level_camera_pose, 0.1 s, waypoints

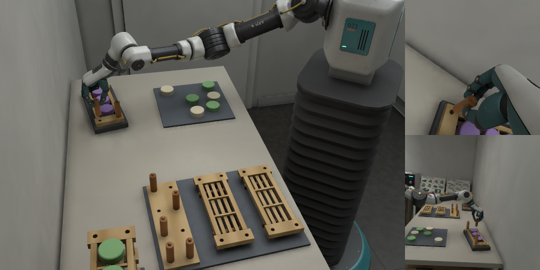R -354 796 1209, -6 100 -3, -97 -6 -22, 11, tips 15 32 124, 25 60 126, 7 57 125, -10 42 56, -22 42 51. Base. Camera 912, 1 61 79, 100 -1 0
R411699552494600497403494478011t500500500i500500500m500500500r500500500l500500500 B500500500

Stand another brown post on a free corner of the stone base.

R411700552494600497403494478000t500517495i498491497m500492496r500501500l501500500
